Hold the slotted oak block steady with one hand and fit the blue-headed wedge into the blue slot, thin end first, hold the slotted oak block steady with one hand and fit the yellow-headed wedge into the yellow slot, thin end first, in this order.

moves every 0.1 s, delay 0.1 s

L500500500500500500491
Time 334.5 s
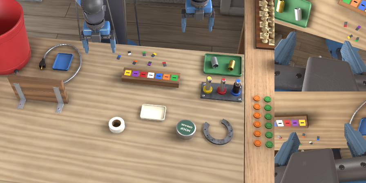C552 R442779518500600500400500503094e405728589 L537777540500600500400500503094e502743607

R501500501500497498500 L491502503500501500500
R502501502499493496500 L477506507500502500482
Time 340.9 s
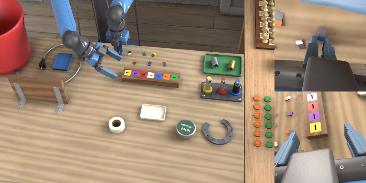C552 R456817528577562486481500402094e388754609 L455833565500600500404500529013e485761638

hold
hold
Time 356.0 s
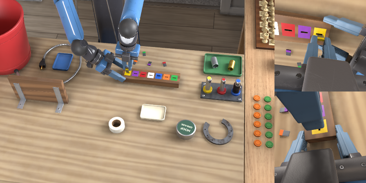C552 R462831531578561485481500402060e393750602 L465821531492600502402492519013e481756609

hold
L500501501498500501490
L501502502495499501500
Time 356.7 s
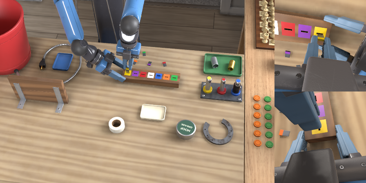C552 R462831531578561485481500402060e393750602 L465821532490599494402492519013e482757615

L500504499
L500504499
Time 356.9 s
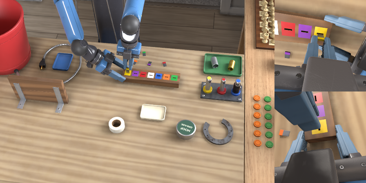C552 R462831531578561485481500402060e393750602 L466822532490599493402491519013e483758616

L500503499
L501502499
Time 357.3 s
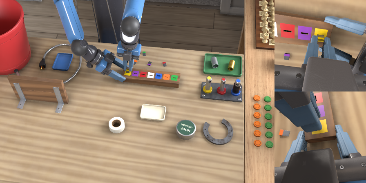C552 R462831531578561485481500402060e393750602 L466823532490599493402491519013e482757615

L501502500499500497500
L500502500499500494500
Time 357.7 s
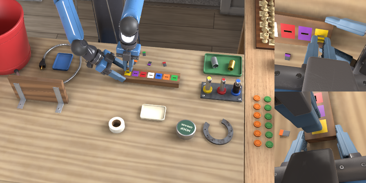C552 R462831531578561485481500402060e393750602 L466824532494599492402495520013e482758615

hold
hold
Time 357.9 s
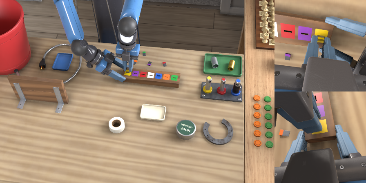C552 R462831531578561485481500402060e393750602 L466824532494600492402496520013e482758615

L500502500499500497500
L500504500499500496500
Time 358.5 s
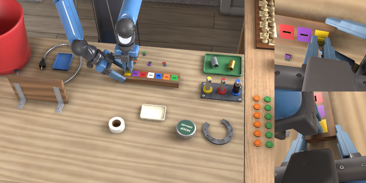C552 R462831531578561485481500402060e393750602 L465826532499600491402500519013e481757615

hold
L500505500
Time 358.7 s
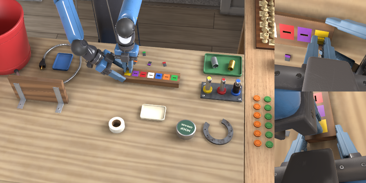C552 R462831531578561485481500402060e393750601 L465826532499600491402500519013e481757615

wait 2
L500503500
L500502500500500500512
L500501500
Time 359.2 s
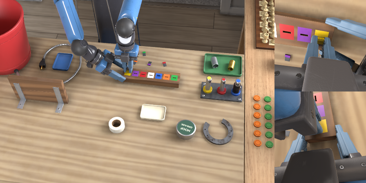C552 R462831531578561485481500402060e393750601 L465826532499600491402500519013e481757615

hold
hold
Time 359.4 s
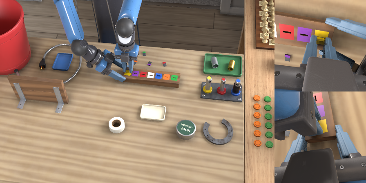C552 R462831531578561485481500402060e393750602 L465826532499600491402500520023e481758615

R500502501500500501534 L500499499
R500501501 L500494499
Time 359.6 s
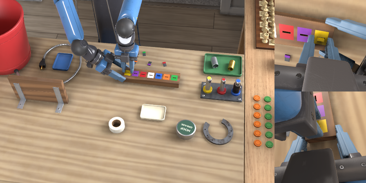C552 R462831531578561485481500402060e393750602 L465826532499600491402500520025e481758615

R500500501 L500487500500500500520
L500483501
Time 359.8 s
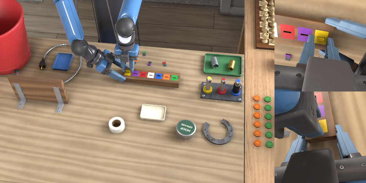C552 R462831531578561485481500402060e393750602 L465825532499600491402500519031e481758615

L500480501
R500498500 L500478500
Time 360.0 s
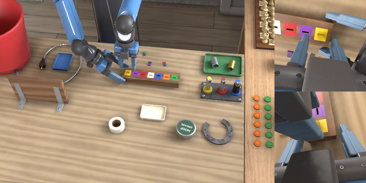C552 R462831531577562485481500402084e393751602 L465821532499600491402500519045e481758616

R500496500 L500477500
R500490500 L500479500
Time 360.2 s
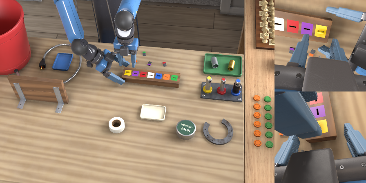C552 R462830531577562485481500402094e393751603 L465815532499600491402500520045e481758616

R499482501 L500483500
R498476503 L500487500
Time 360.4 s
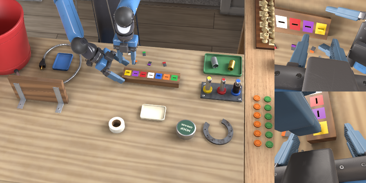C552 R462827531577562485481500402094e392752604 L465811532499600491402500520045e481758616

R496474506 L500491500
R494476509 L500495500
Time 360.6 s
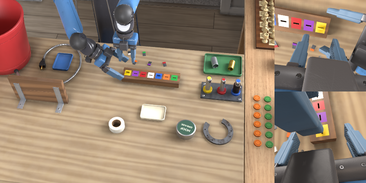C552 R461820533577562485481500402094e390755611 L465808532499600491402500520045e481758616

R493481510
R495489506
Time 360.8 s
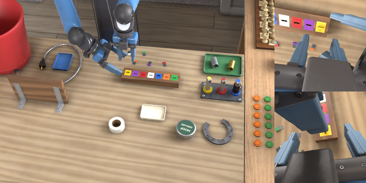C552 R460816535577562485481500402094e388756615 L465808532499600491402500520045e481758615

hold
R501500500
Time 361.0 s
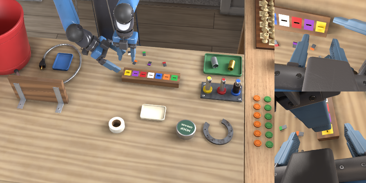C552 R459815535577562485481500402094e387757616 L465808532499600491402500520045e481758615

hold
hold
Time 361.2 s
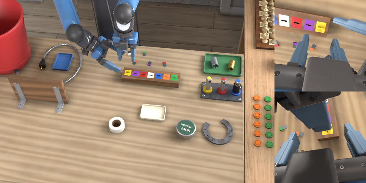C552 R459815535577562485481500402094e387757616 L465808532499600491402500519045e481758615

hold
hold
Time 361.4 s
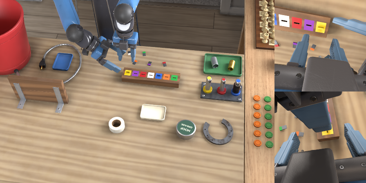C552 R459815535577562485481500402094e387757616 L465808532499600491402500519045e481758615

hold
hold
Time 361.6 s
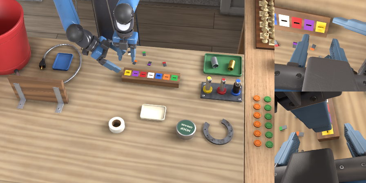C552 R459815535577562485481500402094e387757616 L465808532499600491402500520045e481758615

hold
hold
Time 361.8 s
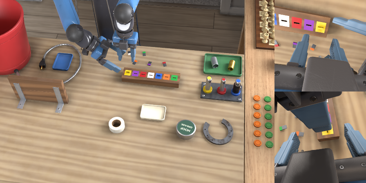C552 R459815535577562485481500402094e387757616 L465808532499600491402500520045e481758615

hold
hold
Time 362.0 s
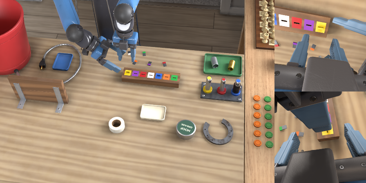C552 R459815535577562485481500402094e387757616 L465808532499600491402500519045e481758615

done
